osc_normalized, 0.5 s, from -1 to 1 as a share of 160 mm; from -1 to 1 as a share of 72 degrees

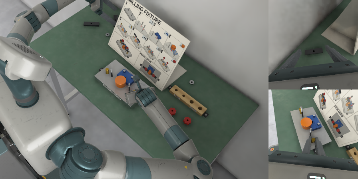R 506 42 897, 23 59 -78, 93 -37 0, 17. L 747 522 896, 52 -39 -76, -60 -80 0, 112. Camera 3 -549 2124, 35 41 -84, 78 -63 2

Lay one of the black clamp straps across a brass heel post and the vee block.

[-0.005, -0.009, 0.031, 0.002, 0.000, 0.000, 0.55, 0.032, -0.028, -0.164, 0.000, 0.000, 0.000, -0.74]
